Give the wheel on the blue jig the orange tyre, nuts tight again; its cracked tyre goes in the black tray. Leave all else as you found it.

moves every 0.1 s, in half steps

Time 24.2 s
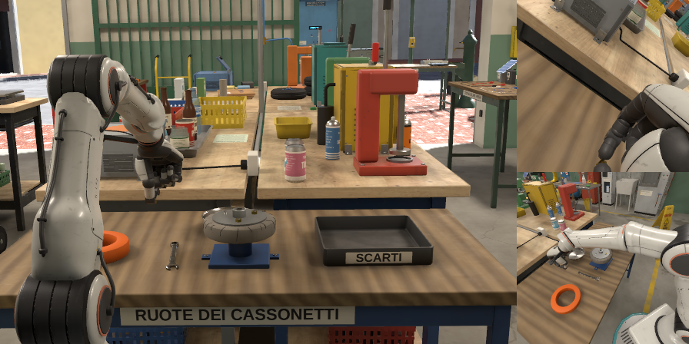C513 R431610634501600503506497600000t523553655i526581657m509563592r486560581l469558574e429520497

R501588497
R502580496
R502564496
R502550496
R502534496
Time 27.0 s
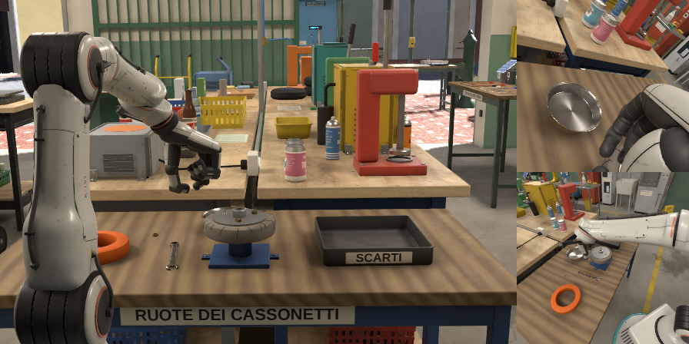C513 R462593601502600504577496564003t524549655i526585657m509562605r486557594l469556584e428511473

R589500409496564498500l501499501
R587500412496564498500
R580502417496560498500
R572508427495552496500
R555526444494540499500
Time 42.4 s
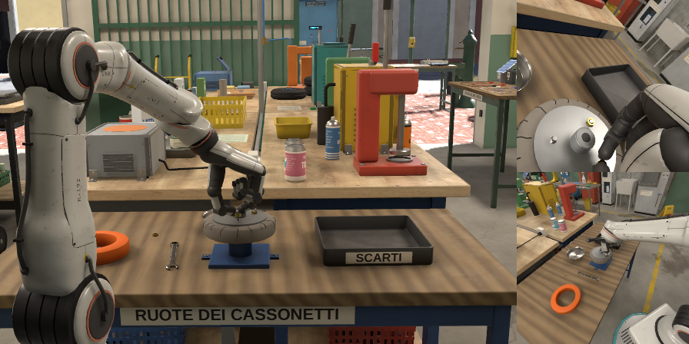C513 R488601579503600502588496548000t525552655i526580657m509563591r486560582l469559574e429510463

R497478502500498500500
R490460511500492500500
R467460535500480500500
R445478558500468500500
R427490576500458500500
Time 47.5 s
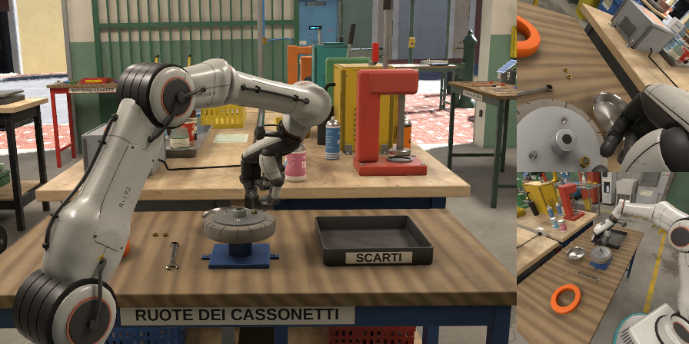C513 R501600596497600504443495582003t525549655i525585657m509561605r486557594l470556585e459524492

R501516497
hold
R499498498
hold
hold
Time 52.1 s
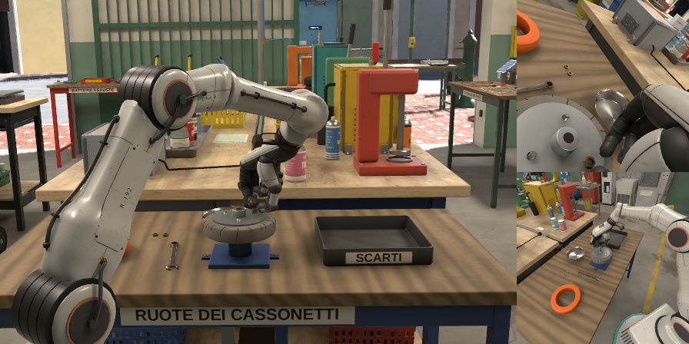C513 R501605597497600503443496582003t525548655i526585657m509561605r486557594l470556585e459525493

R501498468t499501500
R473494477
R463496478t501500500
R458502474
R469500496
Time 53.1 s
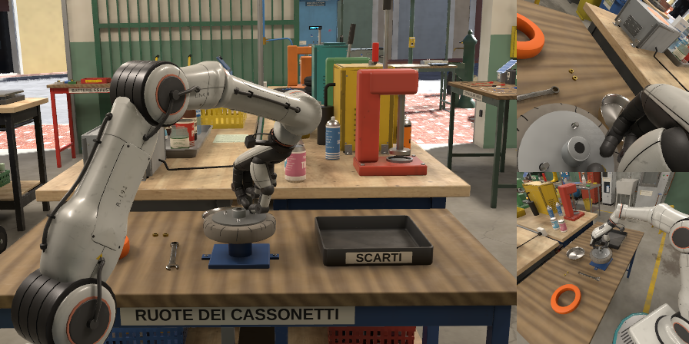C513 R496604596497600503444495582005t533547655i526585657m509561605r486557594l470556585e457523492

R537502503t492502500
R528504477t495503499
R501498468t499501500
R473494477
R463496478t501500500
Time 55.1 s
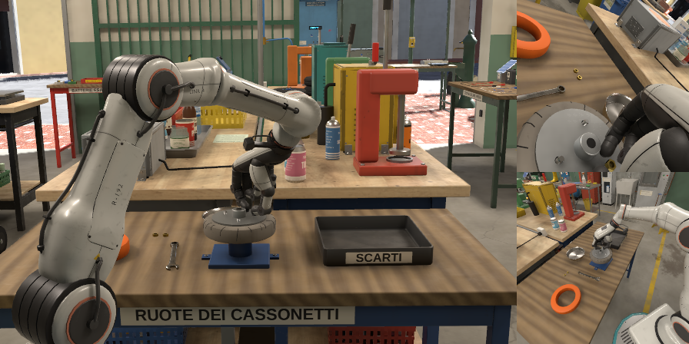C513 R495604592498600504444495582003t524549655i526585657m509561605r486557594l470556585e454520488

R498498527
R523498518
R535498518
R537498522t494500499
R531500509t492501499
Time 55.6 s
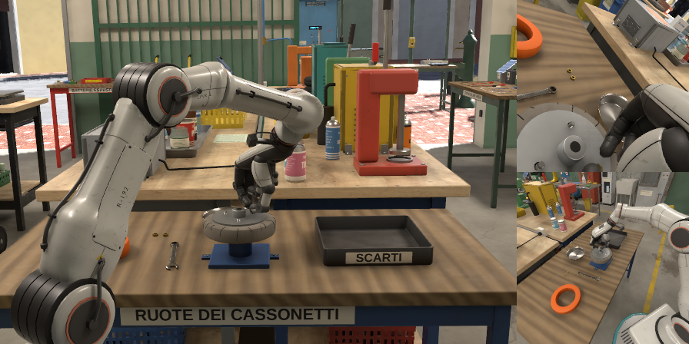C513 R497604597497600503444495583006t535546656i526585657m509561605r486557594l470556585e458524493

R522504493t488505497
R507500484t497502499
Rt499501500
Rt501500501
hold
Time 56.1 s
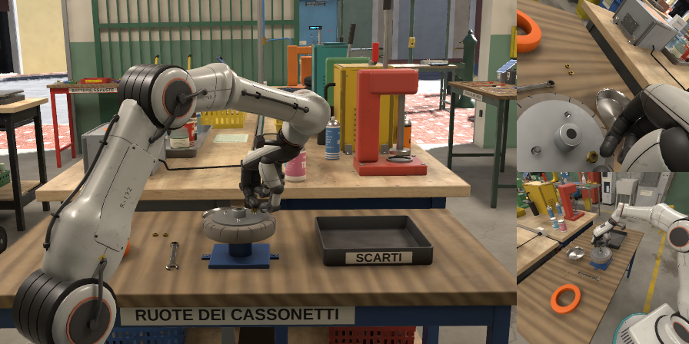C513 R501604596497600504443495582002t524549654i526585657m509561605r486557594l470556585e459524492

R501498497
R508498490
R514498484
R497498483
R475498483
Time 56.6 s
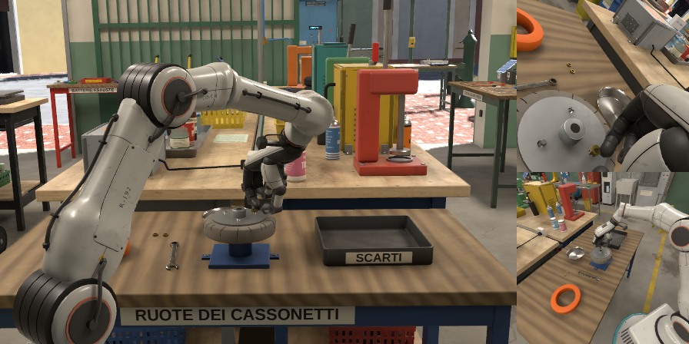C513 R502604594498600504444495582003t524549655i525586657m509561605r486557594l470556585e459523491

R463498478
R463502476
R470500498
R476498522
R498498527
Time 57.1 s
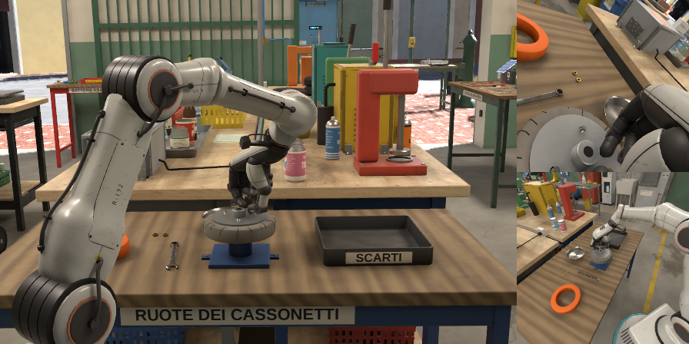C513 R493604594498600504443496582003t524549655i526585657m509561605r486557594l470556585e454520488

R523498518
R534498516
R534500521
R522500505t498502499
R511498484
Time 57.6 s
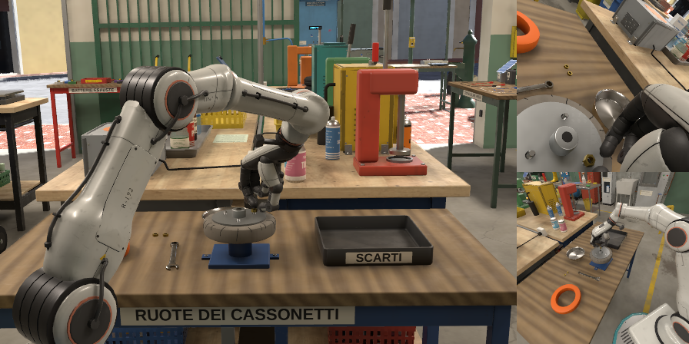C513 R501604598497600503443496582003t524549655i526585657m509561605r486557594l470556585e459525494

R503496482t500500499
Rt501500500
R501500497
hold
R498498497499502498500
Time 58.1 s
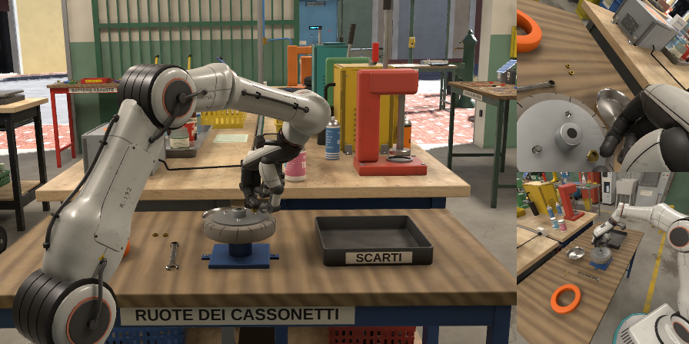C513 R501604596497600504444496582003t524549655i526585657m509561605r486557594l470556585e459524492

R485496491499522498500
R474494485500544500500
R479492485500558500500
R493496493500562500500
R498498497502556499500
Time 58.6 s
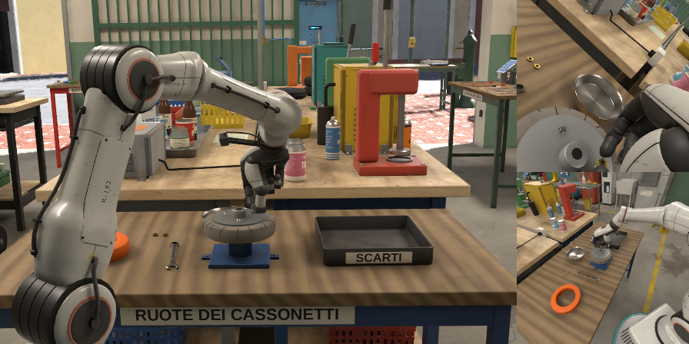C513 R497604594498600503485496599003t524549655i526585657m509561605r486557594l470556585e448516482

R499498498501542497500
R499496498501522497500
hold
hold
hold
Rt500503500i500497500
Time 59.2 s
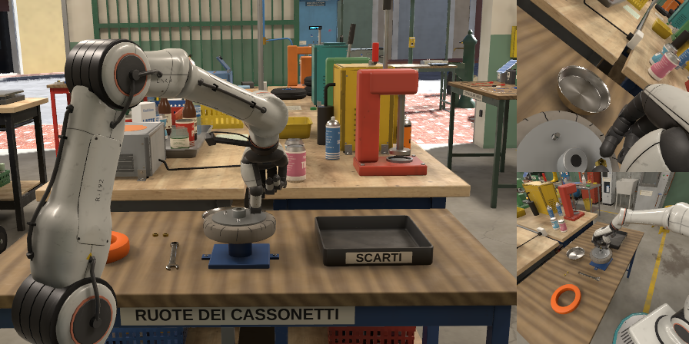C513 R497603594500600504500496600003t524549655i526585657m509561605r486557594l470556585e443514478

Rt500505500i500495500
hold
Rt500504500i501495500
Rt500499500i500499500
Rt500501499i500497498m500501499r500500499l500500498
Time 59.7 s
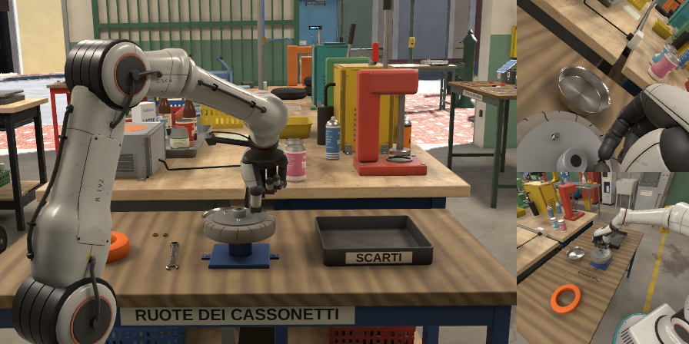C513 R497603594500600504499496600000t524552655i526581658m509561605r486557594l470556585e443514478

Rt500502498i500496497m500499495r500500496l501500496
hold
R499498498500496500500t501504498i501495498m500500495r500500496l501501496
R501498497500474500500m500500495r500500496l501501496
R501498497500448500500r500500496
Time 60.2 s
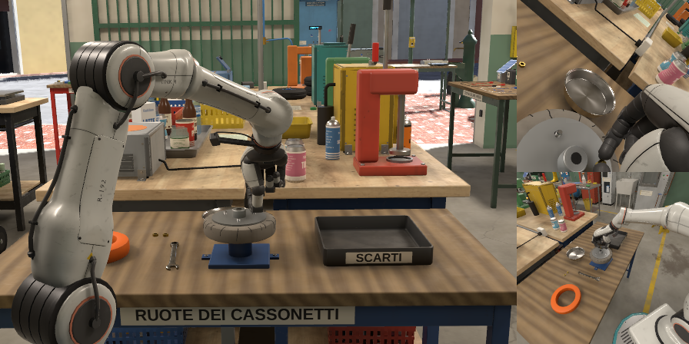C513 R497603594500600504486496599000t525552654i526581657m509561598r486557587l470557579e445515479

R501500497500434500500m500500496r500501496l500501497
R501500497501432502500m500500496r500501496l500501497
R501500497499432503500
R501500497499430503500m500501497r499501497l500501497
R501500497499430503500
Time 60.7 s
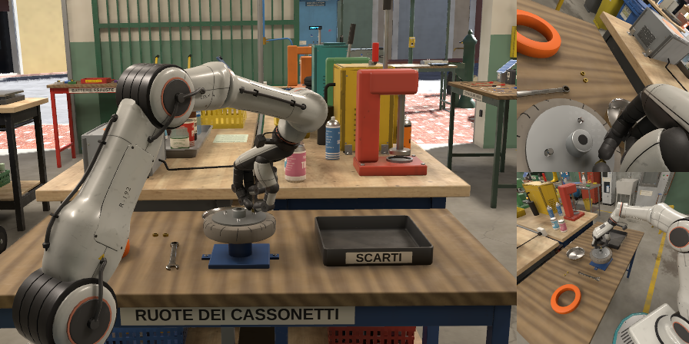C513 R497603594498600504429496571000t525552654i526581657m509562593r486558582l469558574e458524492

R501500497498430501500
R500500500498432501500m500501499r500502499
R500500500497436502500
R499498498497458502500
R499496498497484502500
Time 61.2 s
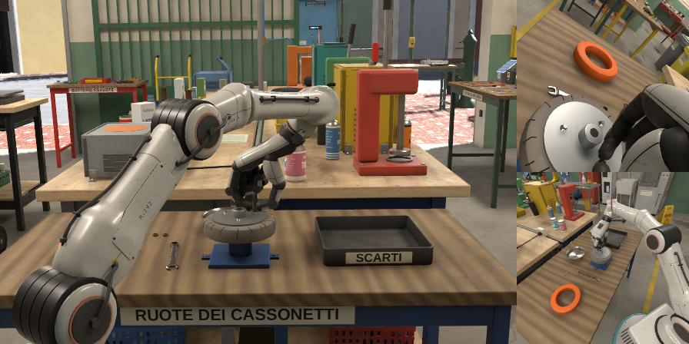C513 R497603594497600502404496528000t525552654i526581657m509563591r486560581l469559574e468540508

R500492496
R501490497
hold
hold
hold
hold
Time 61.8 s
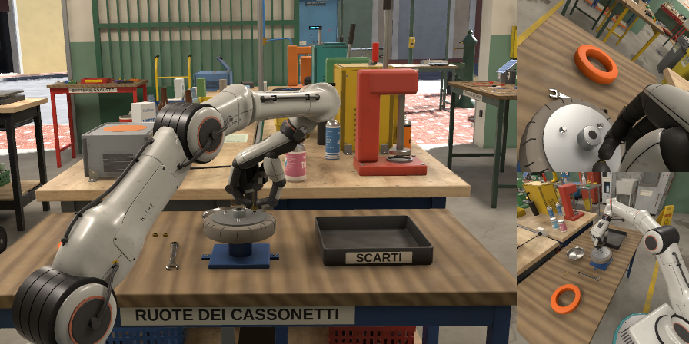C513 R497602594496600501404496526000t525552654i526581657m509563591r486560581l469559574e469541509

R496476500500504500500
R487458506500510500500
R463460523502526499500
R440478540502544499500
R426488551500554500500
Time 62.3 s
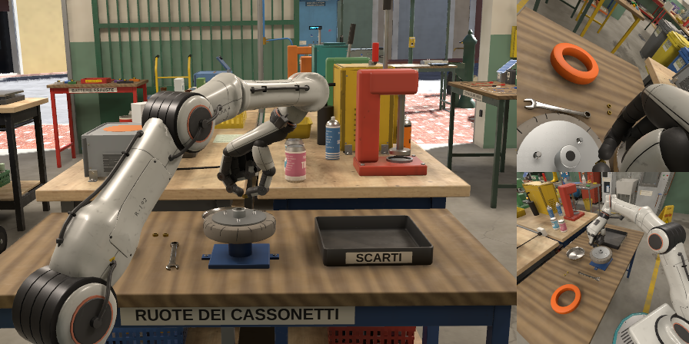C513 R492596598496600501408496540000t525552654i526581657m509563591r486560581l469559574e463535505

R419494555502558499500t500503498
R416498558503562498500
R416496558504564500500
R419496555504560500500
R423498553506558499500
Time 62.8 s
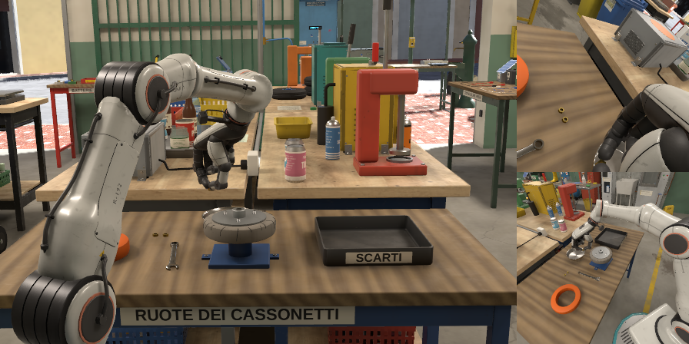C513 R468595616497600501448498585000t525552654i526580657m509563591r486560581l469559574e447522497

R429498549505554497500
R435498543503548498500
R437502542504546500500
R442524539506542499500
R447552536503538498500
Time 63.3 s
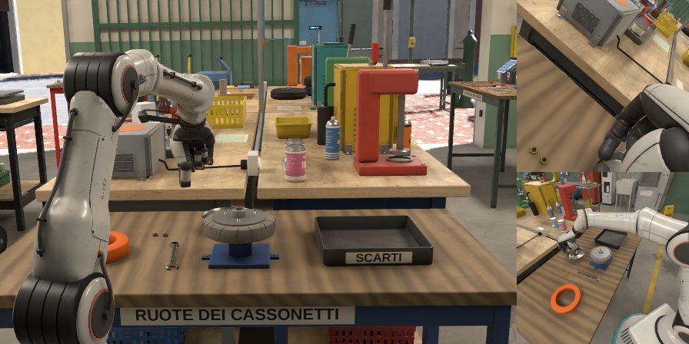C513 R453596628499600503488497599000t525552654i526580657m509563591r486560581l469559574e436519494

R459574528502530499500
R476590515503518498500
R491594501
R498586497
R501570497
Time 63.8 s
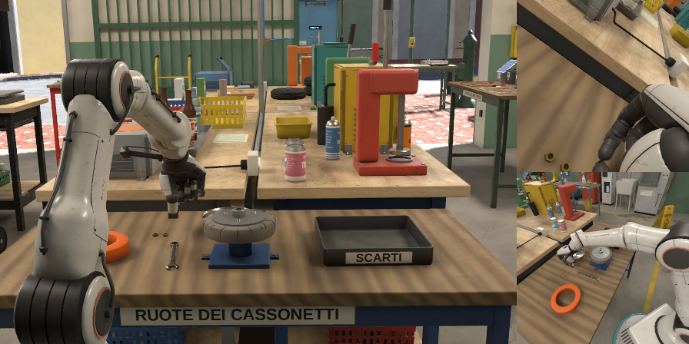C513 R445620633500600504506496600000t525552654i526580657m509563591r486560581l469559574e434522501

R501558497
R501544497
R500530496500500500500
R500518496
hold
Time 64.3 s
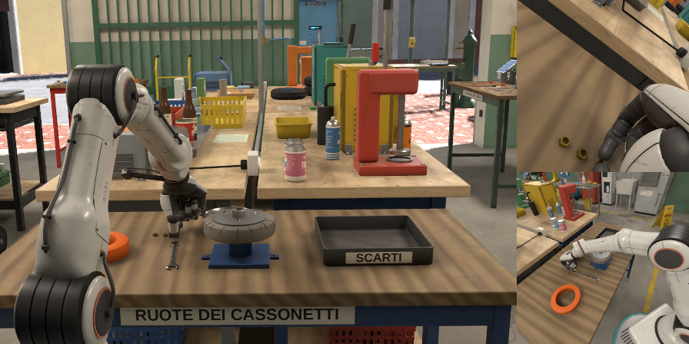C513 R445631633500600504506496600000t525552654i526580657m509563591r486560581l469559574e434524504

hold
Rt500502500i501498499
R501498497t500501500i500499500
Rt500499500i500501500
R501494497t500498500i499502500
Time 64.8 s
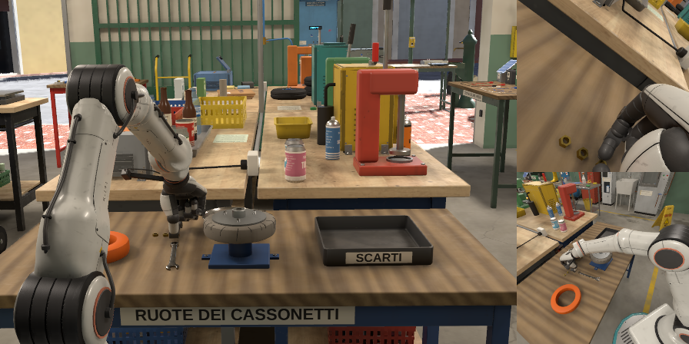C513 R445631633500600504506496600000t524551655i526580657m509563591r486560581l469559574e434524504

R501478497t500497500i499503500
R502458499t500495500i499507500m500499504r500499503l500499502
R502434499t500490501i499511500m500499507l501497504
R501416497t499486500i498515499m500500509r500498508l501496505
R500396496t499489500m500500509r500499507l501498507
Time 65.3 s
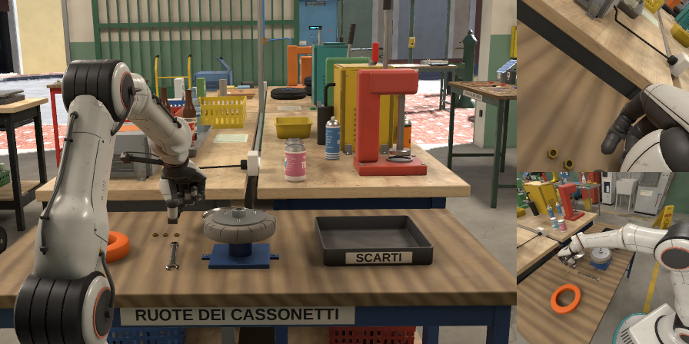C513 R446621633500600504506496600011t524543655i525590657m509562596r486559584l469557576e434522500

R505384492500498500500m500500507
R523390476500492500500i500502500r500500503l500501504
R543408456498484501500r500500503l500500502
R566440435498476501500l500500502
R579474422498472501500m500500501r500500502
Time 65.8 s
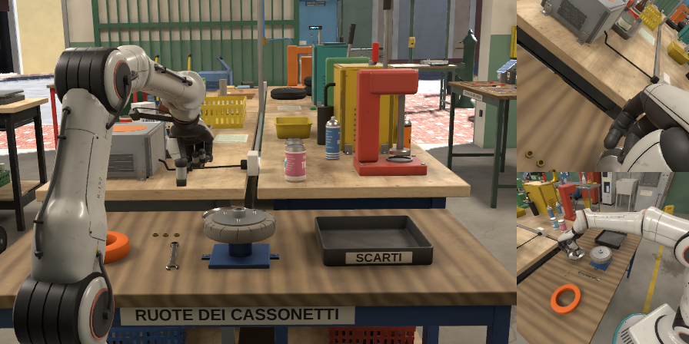C513 R454593624501600504495496600024t523535655i524598656m509562605r486558592l469555584e435517489

R586494415498470501500
R588498411498468501500
R587500412498468501500
R587500413498468501500
R581502418498472501500
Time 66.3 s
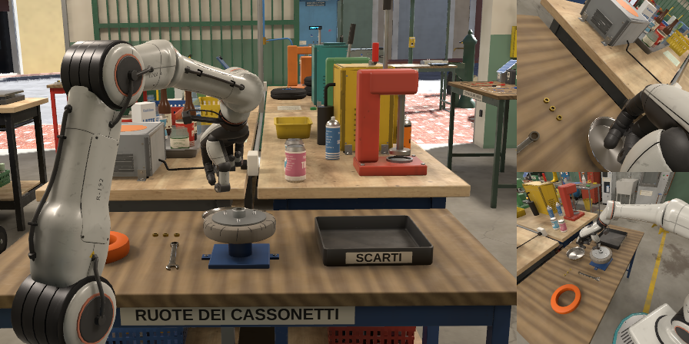C513 R477592601500600505466495594024t523535655i524598656m509562606r486558593l469555584e442514481

R570504430498476501500
R552520448497482502500
R534538467496488500500
R515542483
R505532492497498499500
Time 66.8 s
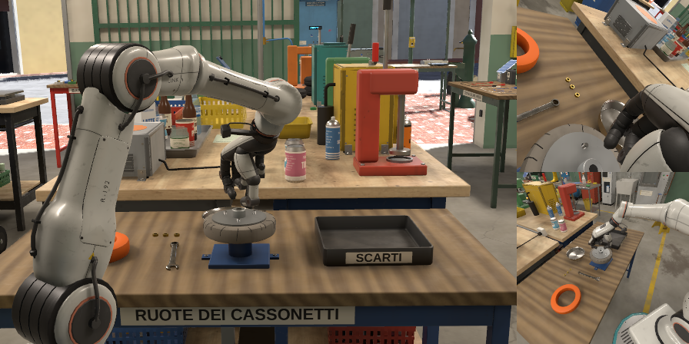C513 R488597590498600504453495588024t523535655i524598656m509562606r486558593l469555584e447516481

R500516496
R499504498
hold
hold
R501510497
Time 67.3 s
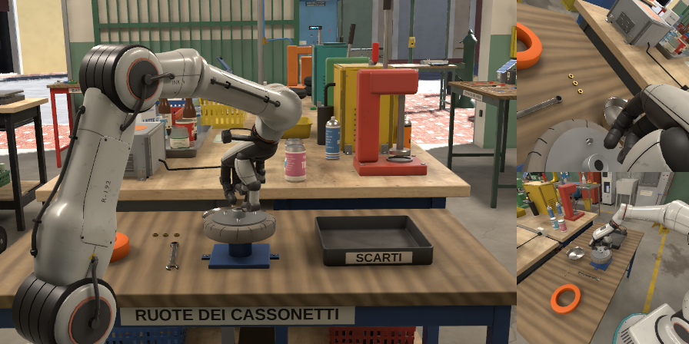C513 R489601590498600503453496588024t523535655i524598656m509562606r486558593l469555584e447516481

R501522497
R501524497
R499516498
hold
hold
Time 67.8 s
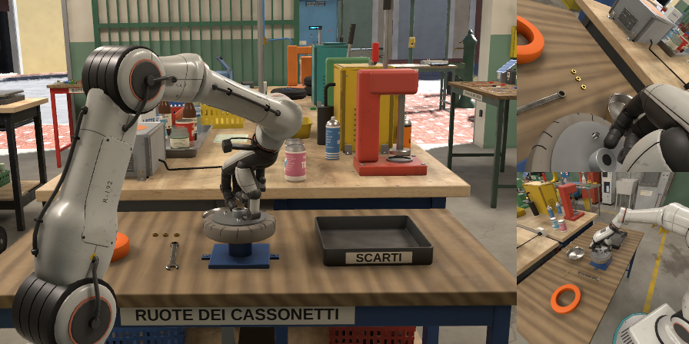C513 R489605590498600503453496588024t523535655i524598656m509562606r486558593l469555584e448516482

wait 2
Rt501504500i500498500
Rt501506500i500495500
hold
Ri500495500
Ri501495500
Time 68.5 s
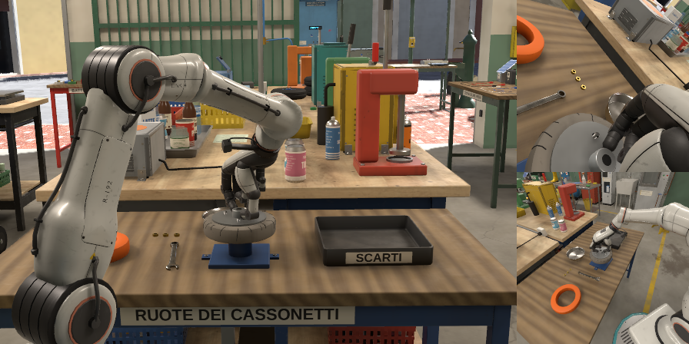C513 R489605590498600503453496588016t524540655i524593656m509562606r486558593l469555584e448516482

Rt500501500
Rt500502500i500499500
Rt500503500i500501500
Rt500501499i500497499l501500500
Rt500506497i501491497m500500496r500500497l501501497
Rt501511495i502486494m500499495r500500496l501501496
Rt501513495i503486494r500500496
R500498496t501514495i502485494m500500495r500500496l501501496
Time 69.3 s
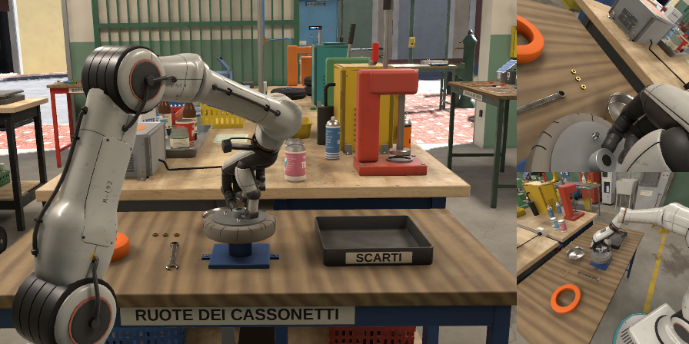C513 R489605590498600503453496588011t524542654i525589656m509561601r486558590l470556581e448516482

Rm500500495r500500496
Rr500501496l501501497
Rm500500496r500501496l500501497
Rm500500496r499501496l500501497
R500496496
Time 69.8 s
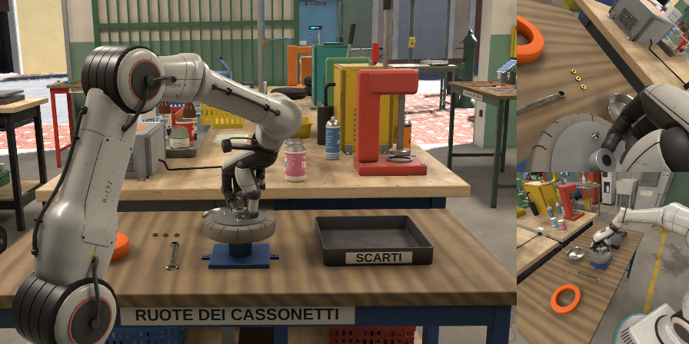C513 R489605590498600503453496588011t524543654i525589656m509561595r486558584l470558576e448516482

R500480496m500501496r499501496l500501497
R496464500
R478454518
R456458539501500502500i503486493m500502498r500502499l500501499
R435472562
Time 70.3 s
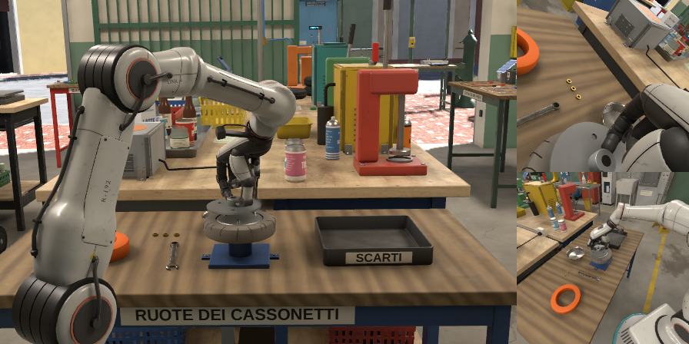C513 R484598594498600503453496588012t524543655i525589657m509563590r486559580l469559573e446516483

R421486578
R413494583
R411496584
R411494584
R411494584
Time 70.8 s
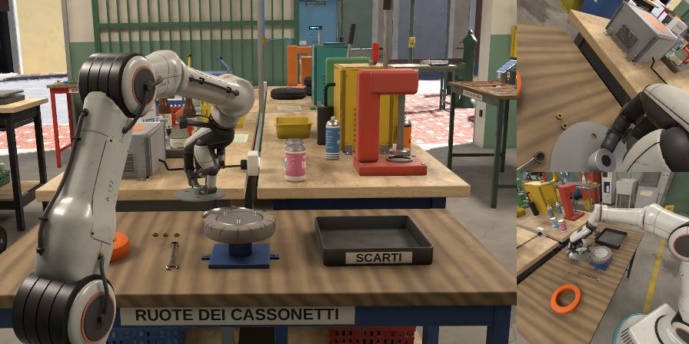C513 R462597617498600502453497588012t524543655i525589657m509564589r486561580l469560572e443520494

R411494584
R414494585504502500500
R414494585
R413496583
R411498584
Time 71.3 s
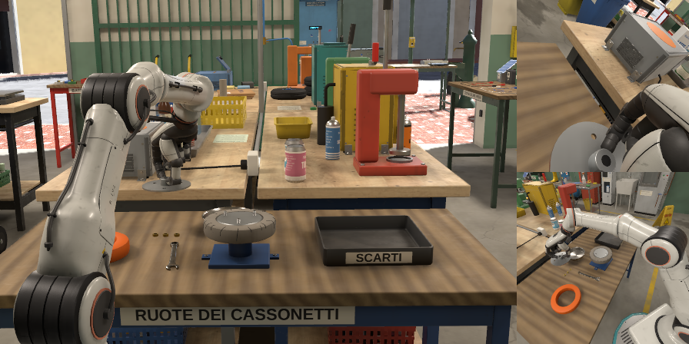C513 R438597640499600502453497588012t524543655i525589657m509564589r486561580l469560572e438529510

R416504581
R427528572
R438558560504502502500
R462580538
R483586518
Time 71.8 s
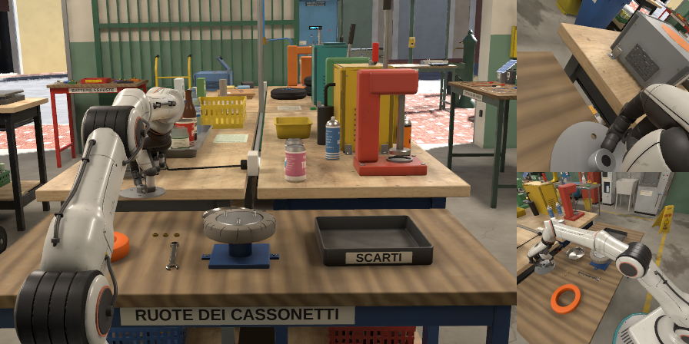C513 R420609658498600502454497589012t524543655i525589657m509564589r486561580l469560572e432545526

R499578503
R503566498
R503554498
R502546496
R502530496
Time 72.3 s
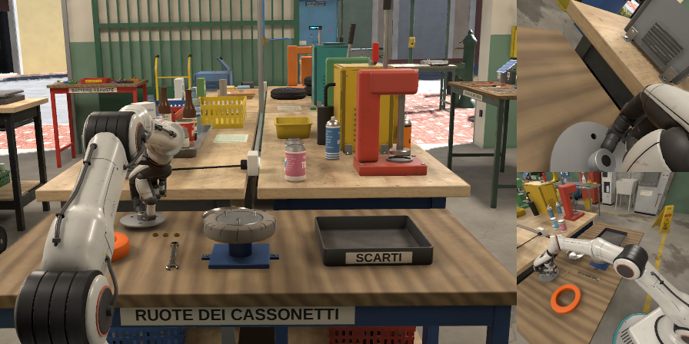C513 R419628659498600503454496589012t524543655i525589657m509564589r486561580l469560572e432547528

R502518496
hold
R501500497
hold
Rt503514494
R501502497t502510496i501489495
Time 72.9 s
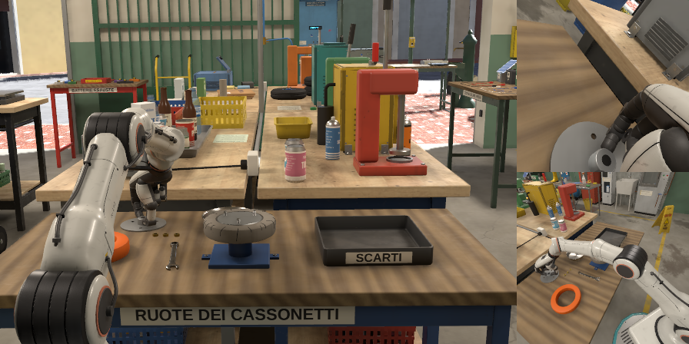C513 R419630659498600504454496589013t524543654i525589656m509564589r486561580l469560572e432547528

Rt501504499i501496499
R501500497t500499500i500501500
R501498497
Rt500498500i500502500
R501496497t500498500i500502500
R501492497t499494502i499507500m500499503r500499502l500499502
R501478497t498489504i498512501m500499508r500498506l500500504
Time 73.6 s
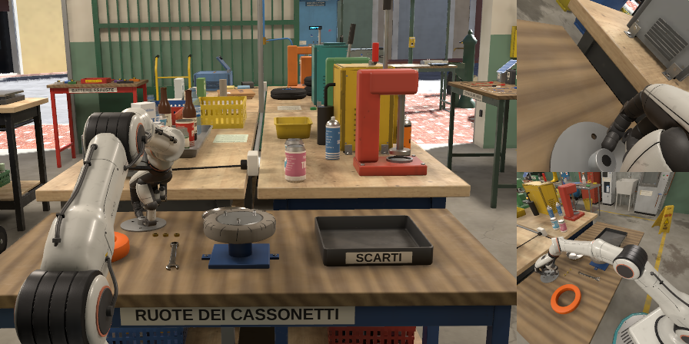C513 R419630659498600504454496589017t524540654i525592657m509564589r486561580l469560572e432547528

R501462497t495487513i496515512m500499508r500498505l500498505
R501438497t497487518i497515519m500500509r500498509l501497508
R501420497t499491516m500500508l501498505
R501400494t501494508m500499507r500499506
R508392490499506498500t501494503r500500503l501500502
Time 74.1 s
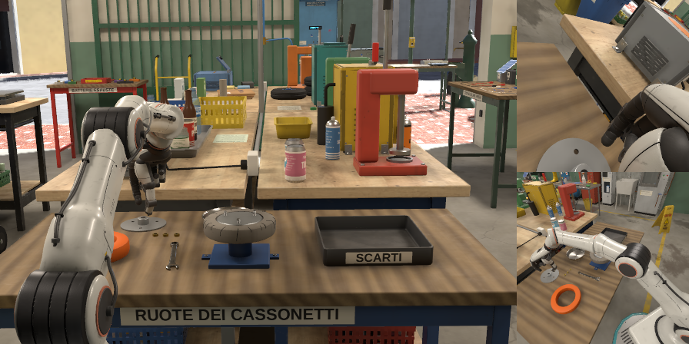C513 R419613659498600504454495589046t521521675i521613676m509563603r486557591l469557581e432544526

R529398470497522499500t501500500m500499502r500500503
R546424450494536499500
R558452438494544499500t500503499l500499502
R556482439496544498500t500501500
R546498450496536498500
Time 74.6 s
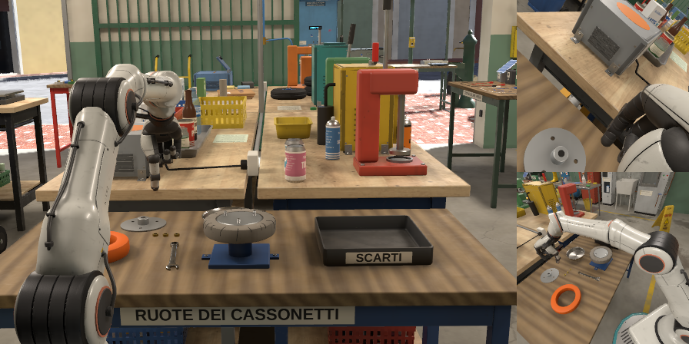C513 R431596647499600502485498599044t521521675i521613676m509562605r486557594l469556584e432529510

R535500462496526498500t500499500l501500501
R518500479496514498500
hold
hold
hold
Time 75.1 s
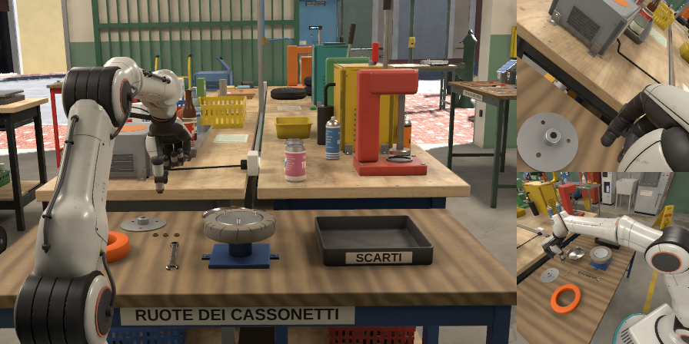C513 R436596642500600500498500600045t522520675i521613676m509562605r486557594l470556585e432525506

hold
Rt499492501i500512499m499502507r500500501
Rt498470500i502531495m497519533r499504521l500499506
Rt497447490i505554483m496566553r495536555l498509541
Rt500442479i508558474m497609538r493591560l491557563
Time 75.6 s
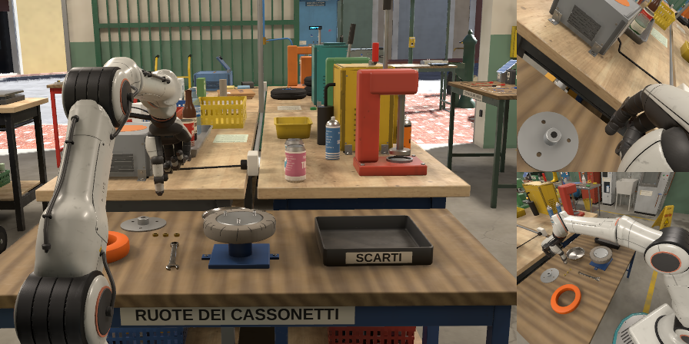C513 R436596642500600500498500600099t520492675i523643671m506581640r485562619l471554596e432525506

Rt502460478m499597512r493615530l485614532
Rt500477482i504520486m501556492r500592496l486610495
Rt501491490m501522491r503544485l491568468
Rm500511495r504516490l500521479
Rl502506492
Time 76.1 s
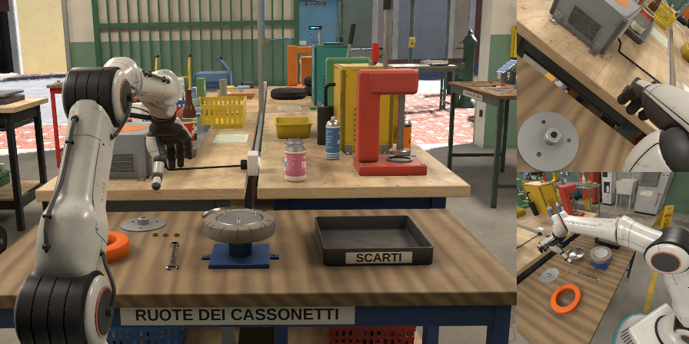C513 R436596642500600500497500600136t521448650i530685647m506683650r482682645l454675622e432525506

R513498483500504500500t500506504i500494507m500495506r500496506l505494506
R537498458500510500500t500510509i500488512m500488512r500489512l503494507
R563496435500514500500t500512512i500487513m500487513r500489512l502494507
R578496421500518500500t500511510i500493506m500493507r500495505l501497503
R586498411500522500500t500505505i500494505m500495505r500495505
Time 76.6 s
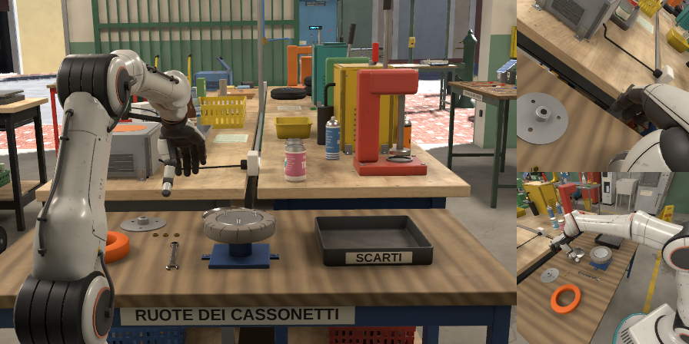C513 R446596632500600500506500600136t522459660i530673660m506673661r482674655l459669629e433519494

R586498408500522500500t500502501
R586498408497522499500
R589498409496522498500t500501500m500499500
R591498408496522498500t500499500m500499500
R586498408497522499500t500504502i500496502m500497500
